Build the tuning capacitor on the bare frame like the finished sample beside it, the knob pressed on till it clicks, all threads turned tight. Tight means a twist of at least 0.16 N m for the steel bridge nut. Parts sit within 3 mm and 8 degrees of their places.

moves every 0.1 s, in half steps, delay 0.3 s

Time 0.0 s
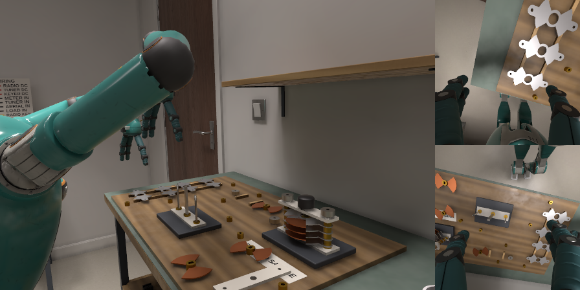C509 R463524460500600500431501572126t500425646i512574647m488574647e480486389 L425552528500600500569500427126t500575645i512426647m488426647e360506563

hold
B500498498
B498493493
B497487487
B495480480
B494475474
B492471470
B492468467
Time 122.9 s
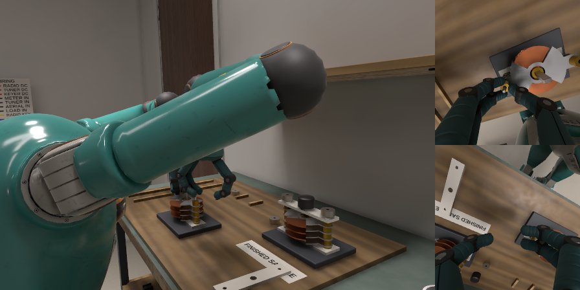C509 R492556417500600500415500552041t500469632i512527630m488527630e523497349 L471562462503600506506506400002t500509645i512488648m488493646e442513529

R501500498 Lt500494497i500509496m500501500
R505504491500502500500t500502500 Lt500498499i500504499
R511508482500508500500 Lt500501500i500499500m500499500
R521520464500516500500 L500492500t500502500i500498500m500498500
R530530444502524501500 L502480501t500503500i500497500m500496500
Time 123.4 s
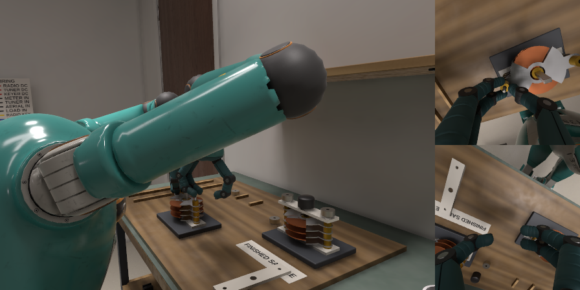C509 R493556417500600500415500553039t500471629i512527631m488527631e523497348 L471562462503600506506506400002t500510645i512488647m488493646e442513529

R540538426501530502500 L507470504500492500500t500504500i500496500m500495500
R547542416499534502500 L514468510500482500500t500512500i500490499m500486500
R548544412499536502500 L528480525499470502500t500517500i500487499m500480500
R547544416502536501500 L539498538498460501500t500514500m500484500
R543540421500534500500 L548514549498448501500t500507500i500494499m500491500
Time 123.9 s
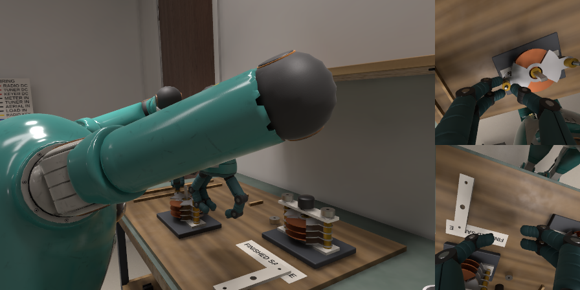C509 R500563403499600501427499569038t500471630i512527631m488527631e520501333 L472558463503600506510505401011t500514645i512483648m488489646e442511529

R536534431500528500500 L556522553498440499500t500502500m500498500
R526524451500520500500 L558526558498436499500e489508509
R516516471500512500500 L557526562498434499500
R508506488 L554524565499434498500
R503502497 L554526565499434498500
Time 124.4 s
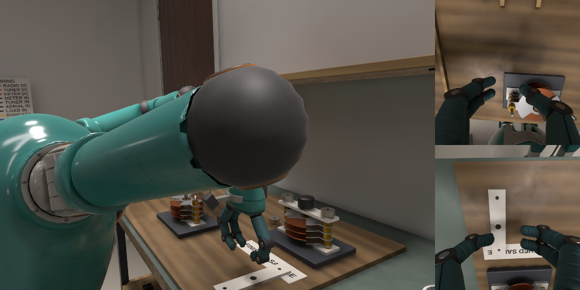C509 R512574383498600502451497587038t500471630i512527631m488527631e506507308 L484559475500600504553504415040t500529646i512472646m488472646e439512531

L554524565499434498500
R500500500500502500500 L555522563499434498500
L555522563499434498500
L555520562499436498500
L554514557499440498500
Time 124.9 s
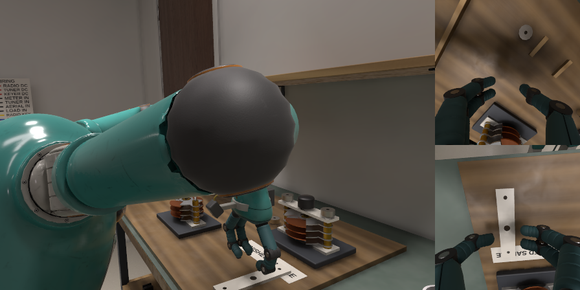C509 R513575380498600502454497589038t500471630i512527631m488527631e502507305 L500566493499600502593502462040t500529646i512472646m488472646e438515533

L548510551501448498500
L533506537501462498500
L521502523501478498500
L509500511501490498500
hold
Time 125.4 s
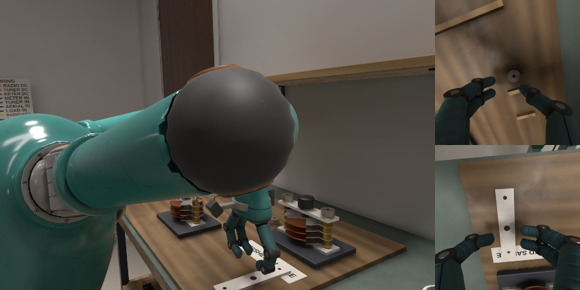C509 R513575380498600502455497589038t500471630i512527631m488527631e502507305 L513570508500600500599500516040t500529646i512472646m488472646e442519531

L500500500
hold
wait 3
R501508502501498498500
R503518503
R502526501
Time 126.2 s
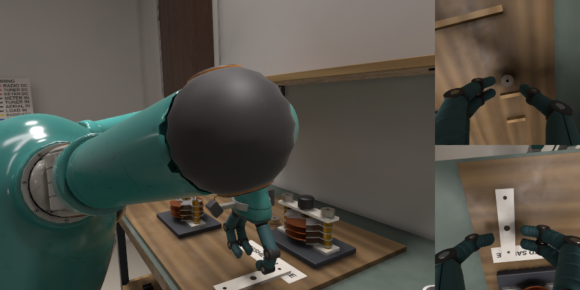C509 R513575380498600502455497589038t500471630i512527631m488527631e502507305 L515570510501600500597499523040t500529646i512472646m488472646e443519530

R502530501
R500526500
R500520500
R500514500
R500510500
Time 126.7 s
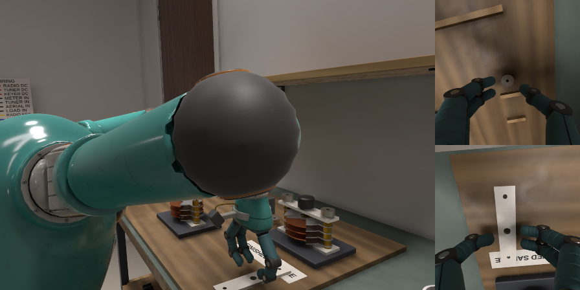C509 R514580380499600503454497589038t500471630i512527631m488527631e503508305 L515570510501600500597499523040t500529646i512472646m488472646e443519530

hold
hold
hold
Rt500505500i500495500m500495500
hold
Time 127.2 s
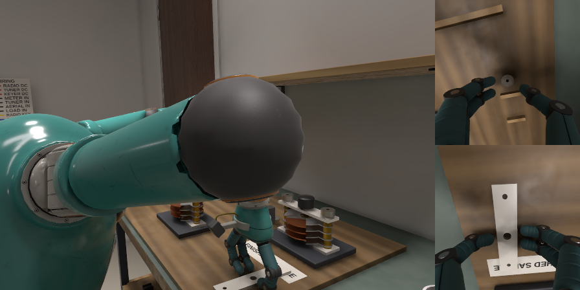C509 R514584380499600503454497589038t500471630i512527631m488527631e504509306 L515570510501600500597499523040t500529646i512472646m488472646e443519530

Ri500495500m500495500
Rt500503500i500495500m500495500
Ri500495500m500495500
Rt500503500i500495500m500495500
Rt500499499i500499500m500499500
Rt500501498i500499499m500499499
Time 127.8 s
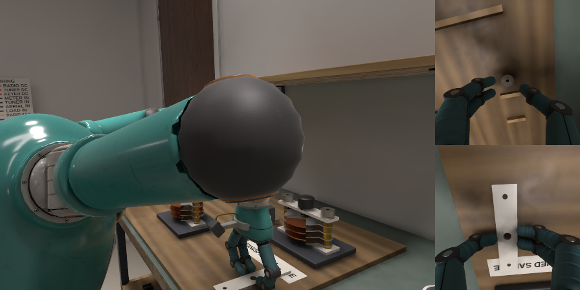C509 R514584380499600503454497589027t500477630i512521631m488521631e504509306 L515570510501600500597499523040t500529646i512472646m488472646e443519530

Rt500502498i500498498m500498498
Rt500503498
Rt500505499i500496499m500496499
R500498500t500505498m500495498
R500496500t500506498i500495498
R500494500m500494498
R499488502
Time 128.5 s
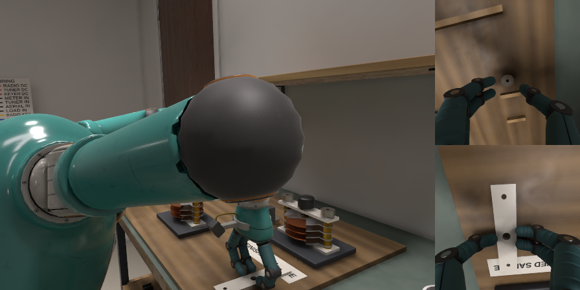C509 R514584380499600503454497589025t500477629i512519630m488519631e504509306 L515570510501600500597499523040t500529646i512472646m488472646e443519530

R499478502
R496470505500496500500
R493466510498488499500
R487464523498482499500
R484462535500476500500
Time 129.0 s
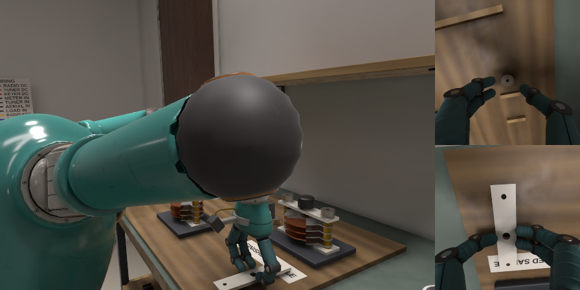C509 R514581381499600503454497589025t500476630i512519631m488519631e504508305 L515570510501600500597499523040t500529646i512472646m488472646e443519530

R479462544500468500500e530484540
R473462552500464500500
R470464556500462500500
R470468556499462502500
R471470556499462502500
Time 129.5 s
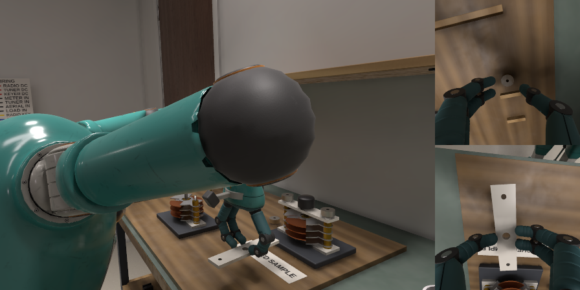C509 R510571388499600502438498578025t500476630i512519631m488519631e508506311 L515570510501600500597499523040t500529646i512472646m488472646e443519530

R471472558500464500500
R468472560500462500500e527478574
R469474558500462500500
R469476558500462500500
R471476558502462501500
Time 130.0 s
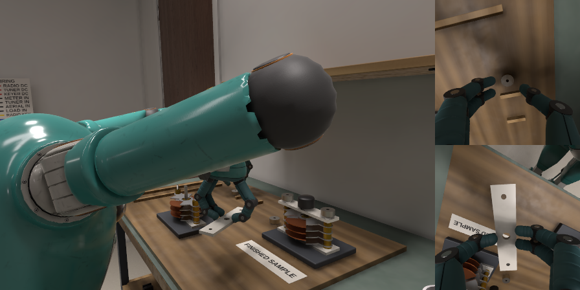C509 R502563403499600501414498552025t500476630i512519631m488519631e519502329 L515570510501600500597499523040t500529646i512472646m488472646e443519530

R471478558502462501500
R468480560500462500500
R468482560500462500500
R468482560500462500500e499488577
R468484560502464501500e494486571
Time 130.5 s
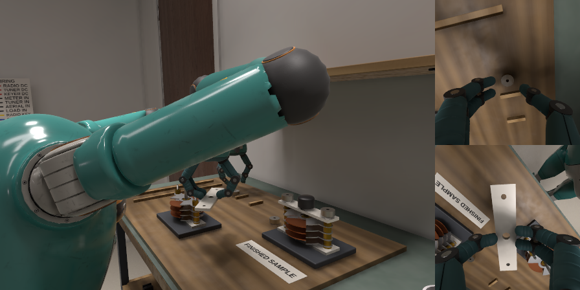C509 R494556419498600500402498518025t500476630i512519631m488519631e524498349 L515570510501600500597499523040t500529646i512472646m488472646e443519530

R468486562502464499500
R468490562501462498500
R468496562500462500500
R471502556502466501500
R476510547502470501500
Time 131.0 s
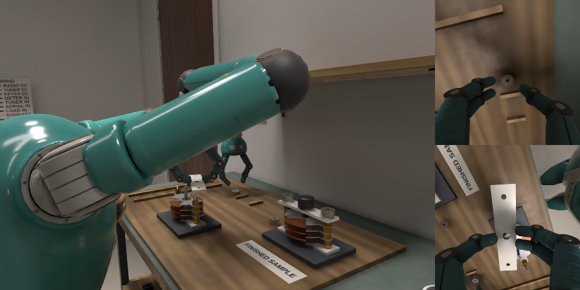C509 R485552435499600500402499483025t500476630i512519631m488519631e524495370 L515570510501600500597499523040t500529646i512472646m488472646e443519530

R482516532500478500500
R488520520500486500500e496506522
R495516509502492501500
hold
R500502500
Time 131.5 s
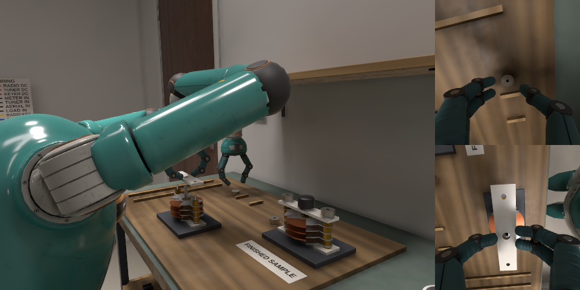C509 R477553449499600499411499454025t500476630i512519631m488519631e521498387 L515570510501600500597499523040t500529646i512472646m488472646e443519530

hold
hold
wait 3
R499504502 L502522501t500495500i500504500m500505500
R499510504502500499500 L504542501499500502500
R499516502 L502544499t500495500i500504500
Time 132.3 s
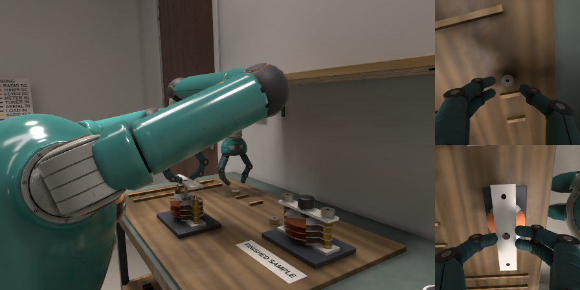C509 R477555450499600500413499451025t500476630i512519631m488519631e521499388 L515570510501600500597499523040t500529646i512472646m488472646e443519530

R500518500 L502532499t500495500i500504500m500505500
R500520500 L500518500t500495500i500504500m500505500
R500524500 L499510502t500495500i500504500
R500522500 Lt500495500i500504500m500505500
R500518500 Lt500495500i500504500m500505500
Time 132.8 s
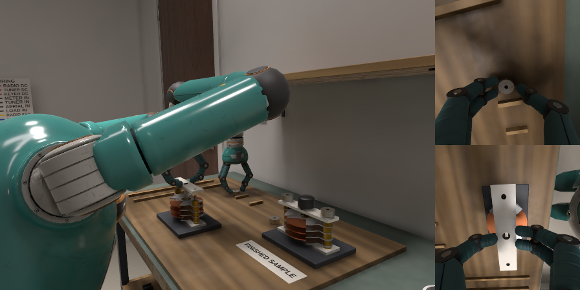C509 R477558450499600501413500451025t500476630i512519631m488519631e522500389 L516578510500600500597500523029t500523645i512476646m488477646e443523530

R500510500 Lt500500499i500504500m500499500
Lt500499500i500499500m500501500
Lt500495498i500502499m500503498
Lt500491497i500503498m500506498
Lt500494498i500503499m500505499
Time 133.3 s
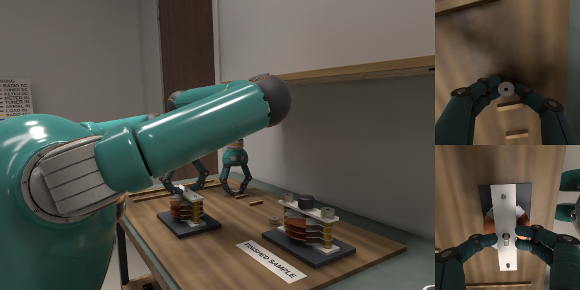C509 R477563450499600501413500451025t500476630i512519631m488519631e522503389 L516580510500600500597500523020t500519646i512481647m488482647e443524530

Lt500494498i500504499m500505499
Lm500506498
hold
hold
R500502500t500503499i500497499m500497498 L498490499t500494498i500504499
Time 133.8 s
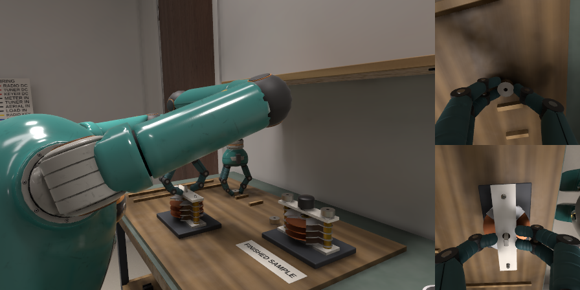C509 R477563450499600501413500451025t500476630i512519631m488519631e522503389 L516580510500600500597500523019t500517645i512481646m488482647e443524530

Rt500501500i500499500m500499500 L497478497500498500500
R500492500t500498500i500502500m500502500 L491468489500490500500t500493498
R502478499t500497500i500504500m500503500 L479466477500478500500m500506498e486474506
R515462498t500496500i500506500m500506500 L463460462500464500500i500505499
R535452495t500498500 L448456448500454500500
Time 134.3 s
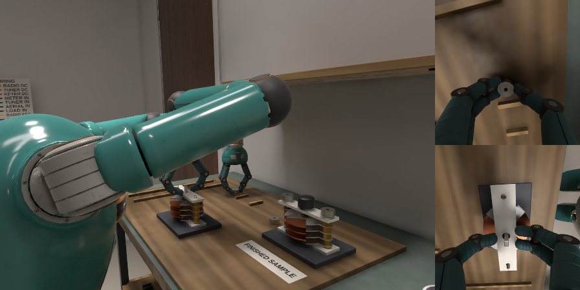C509 R477564450499600501413500451025t500476630i512519631m488519631e522503389 L516577510500600500597500524019t500517645i512481646m488482646e443523530

R563456491498498499500t500500499e507486462 L440456439500446500500m500507498
R588466490498496499500e511494453 L436458434500442500500t500492497
R597480488500496500500e514506452 L436460432499442502500i500505498
R601490487500496500500e513510454 L434462431499440502500
R603498488499496498500 L434464433499440502500
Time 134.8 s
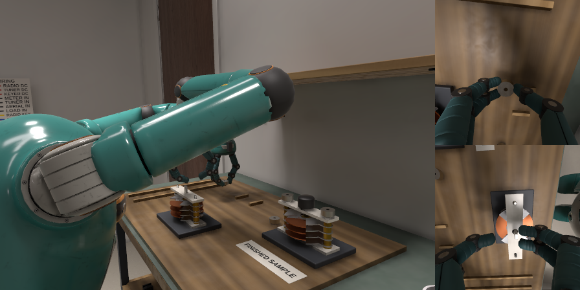C509 R485554450499600501413500451034t500473630i512524631m488524631e523500384 L505567499501600500583499556018t500517645i512482646m488482646e438515533

R601504489499496498500 L434464433498440499500
R588514490501496498500 L434468431498440499500
R573520492501496498500 L435472429499442502500e498456487
R549520495 L439478437499446502500e502462484
R524518496 L448488448499456502500e504472487
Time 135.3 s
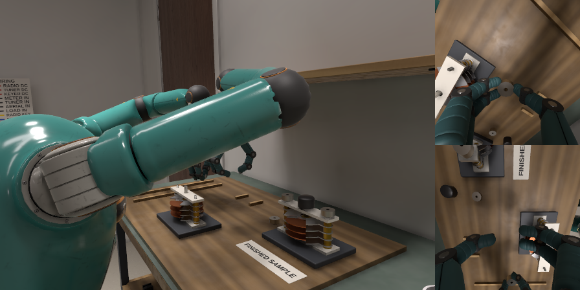C509 R511551446499600500415499447034t500474629i512525631m488525631e526503373 L487557480501600500542499591018t500517645i512482646m488482646e433507533

R508512500 L464500465498468501500
R502504501 L481506480498482499500
L492506491500492500500
L499502498
L500500500499500502500
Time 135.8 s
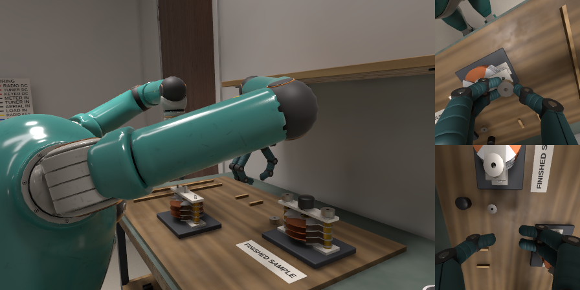C509 R523556445500600500416500446034t500474629i512525631m488525631e528507370 L472552465501600501499499600018t500517645i512482646m488482646e434498530

hold
hold
hold
hold
hold
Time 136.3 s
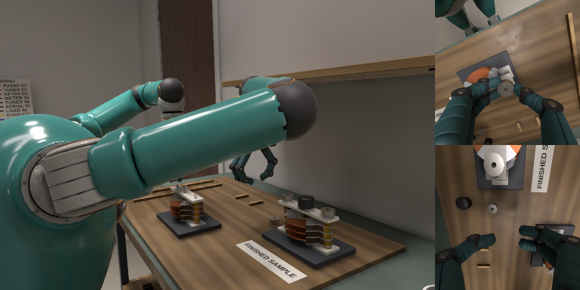C509 R523556445500600500416500446034t500474629i512525631m488525631e528507370 L471553464500600500496500600018t500517645i512482646m488482646e434498529

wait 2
Rt500499503i500502502m500502502
Rt500489511i500512510m500512510
Rt500471517i500530516m500530516
Rt500461514i500538514m500538514
Rt500465507i500533507m500533507
Rt500476500i500520501m500520501
Ri500511499m500511499
hold
